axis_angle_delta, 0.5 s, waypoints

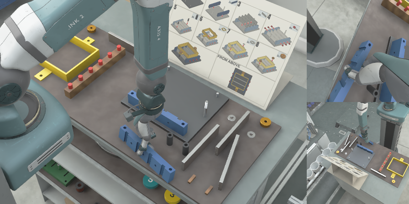R 351 -135 34, -20 -57 -80, 26 75 -60, 0, tips 54 50 112, 20 42 114, 6 40 64. Base. Camera -243 -621 1079, 52 42 -74, 63 -78 0

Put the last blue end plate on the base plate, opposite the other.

position: 0.0 0.0 2.9; rotation: -0.26 -0.69 0.67 0.3; thumb: -3.0 1.6 -0.1; index: -0.3 -1.3 -1.1; middle: 0.0 -0.1 0.0
base: 0.0 0.0 0.0
